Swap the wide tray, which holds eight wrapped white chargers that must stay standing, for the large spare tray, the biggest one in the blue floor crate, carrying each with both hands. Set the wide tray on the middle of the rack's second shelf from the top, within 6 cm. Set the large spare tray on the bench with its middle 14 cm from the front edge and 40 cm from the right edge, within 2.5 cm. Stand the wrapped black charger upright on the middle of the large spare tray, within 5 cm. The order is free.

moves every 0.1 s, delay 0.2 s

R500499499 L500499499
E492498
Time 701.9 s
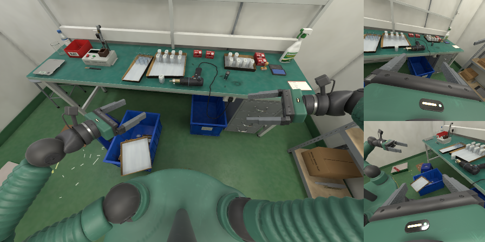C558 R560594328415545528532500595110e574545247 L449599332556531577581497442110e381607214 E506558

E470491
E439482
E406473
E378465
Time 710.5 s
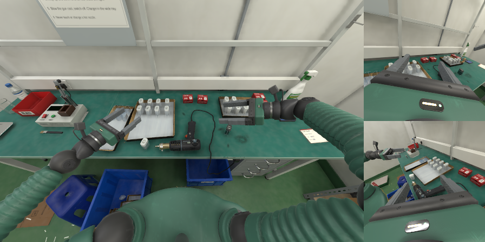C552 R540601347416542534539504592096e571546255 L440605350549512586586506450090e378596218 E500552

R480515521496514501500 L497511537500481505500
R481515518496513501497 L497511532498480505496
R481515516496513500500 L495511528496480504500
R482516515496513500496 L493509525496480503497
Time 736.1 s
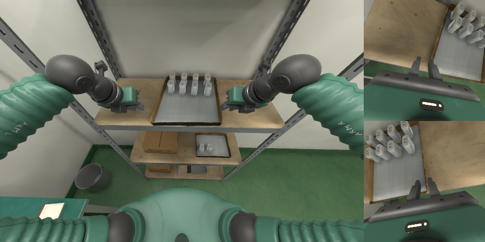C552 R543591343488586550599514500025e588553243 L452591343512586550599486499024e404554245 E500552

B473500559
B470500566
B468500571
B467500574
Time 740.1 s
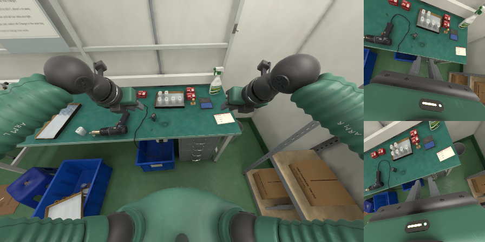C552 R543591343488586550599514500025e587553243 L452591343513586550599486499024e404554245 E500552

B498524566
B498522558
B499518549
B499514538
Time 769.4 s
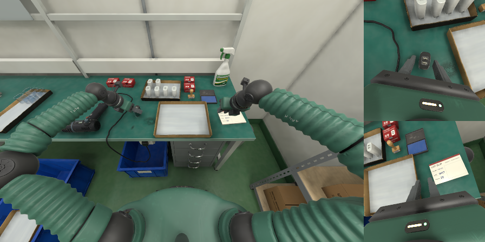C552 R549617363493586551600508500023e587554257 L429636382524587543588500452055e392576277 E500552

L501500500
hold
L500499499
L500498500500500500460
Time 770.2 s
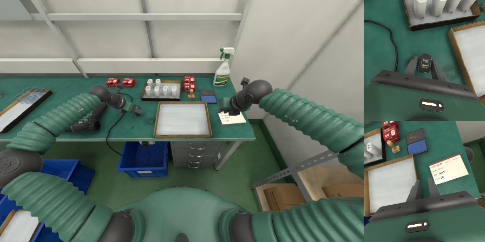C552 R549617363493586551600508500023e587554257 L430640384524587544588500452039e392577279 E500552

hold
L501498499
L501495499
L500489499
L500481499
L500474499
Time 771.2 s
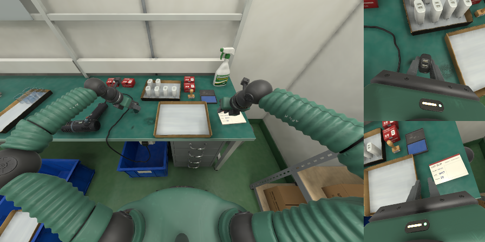C552 R549617363493586551600508500023e587554257 L430630384524587544588500452030e394575278 E500552

L500492499
hold
hold
hold
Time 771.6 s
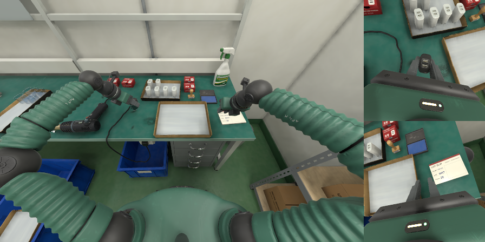C552 R549617363493586551600508500023e587554257 L430624384524587544588500452030e395573278 E500552

hold
hold
L500499499
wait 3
L505498498
L512498497
L523498496
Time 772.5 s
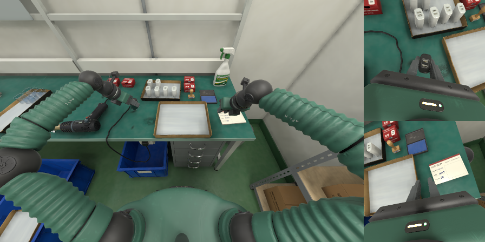C552 R549617363493586551600508500023e587554257 L430625384524587544588500452030e395573278 E500552

L533499495
L542499494
L547499492
L549499492e520485505
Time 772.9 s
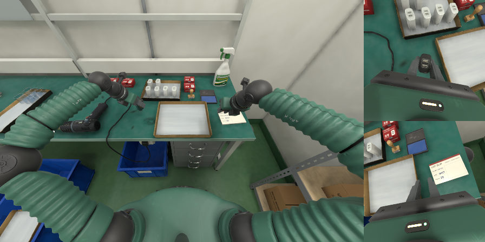C552 R549617363493586551600508500023e587554257 L440625382524587544588500452030e398571278 E500552

L550499492
L550499492
L549499492
L549499492
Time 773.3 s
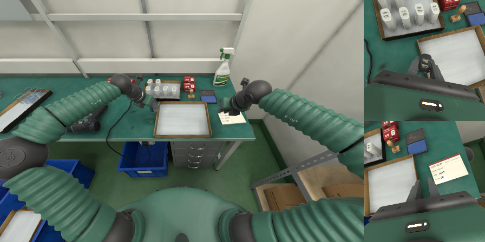C552 R549617363493586551600508500023e587554257 L458625380524587544588500452030e406565281 E500552

L550499492
L549499492
L547500492
L541503493
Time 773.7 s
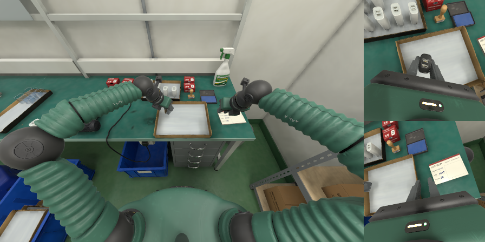C552 R549617363493586551600508500023e587554257 L482626376524587544588500452030e416561285 E500552

L534508494
L522513496
L511517497
L504517498
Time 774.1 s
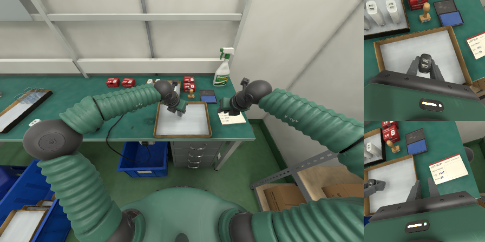C552 R549617363493586551600508500023e587554257 L496628374524587544588500452030e425560289 E500552

L501515499
L499512499
L499508499
L499504499
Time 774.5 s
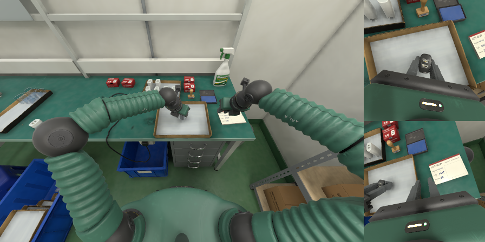C552 R549617363493586551600509500023e587554257 L500636374524587544588500452030e427561291 E500552

L499501499500500500524
L499500499
hold
hold
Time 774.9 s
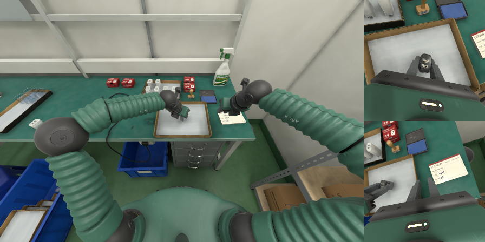C552 R549617363493586551600509500023e587554257 L500638374524587544588500452038e427562292 E500552

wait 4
L499498499
hold
L499498499
hold
hold
L498495498
L497491496
L496485492
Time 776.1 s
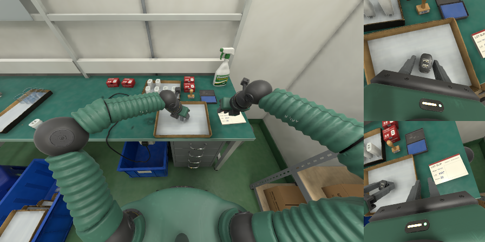C552 R549617363493586551600509500023e587554257 L499638374524587544588500452054e427562292 E500552

L494479488
L489474486500499500500
L485471485500497500500
L478472485500495500500
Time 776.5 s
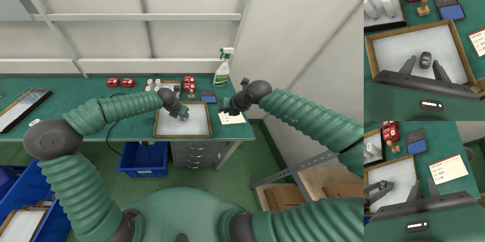C552 R549617363493586551600509500023e587554257 L498633371524587544588500452054e425559288 E500552

L471474485500493500500
L464475486499491500500
L459476486499490500500
L457477486500489500500
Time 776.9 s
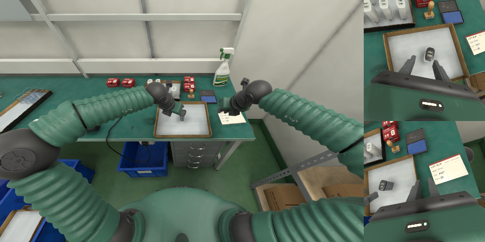C552 R549617363492586551600509500023e587554257 L489622365521586546591500458054e422554277 E500552

L457478486500488500500e492494468
L461479487499489500500e493496474
L467482489499491500500
L476487492500493500500
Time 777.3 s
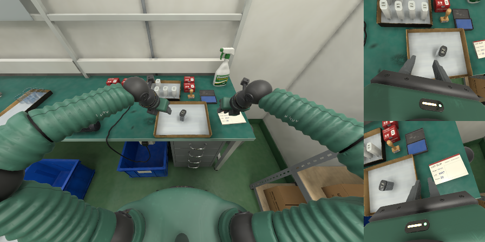C552 R549617363493586551600509500023e587554257 L472613360514586549596500473054e417550263 E500552

L484492495500495501500
L493495497
hold
hold
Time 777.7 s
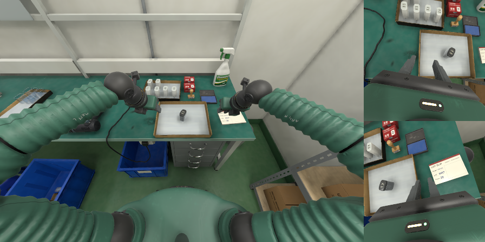C552 R549617363493586551600508500023e587554258 L462607357509586550598500483054e414550257 E500552

L499499499
hold
hold
hold
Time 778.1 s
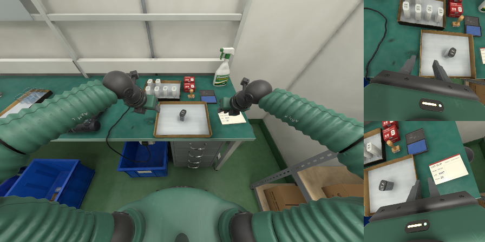C552 R549617363493586551600508500023e587554257 L462607356508587549599500483054e414550256 E500552

hold
hold
hold
hold
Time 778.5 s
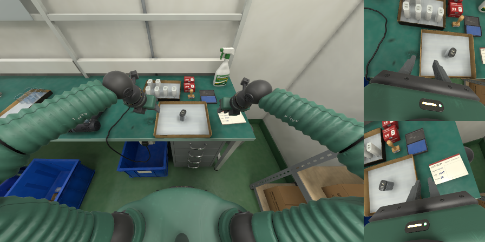C552 R549617363493586551600508500023e587554257 L461607356508587549599500483054e414550256 E500552

done
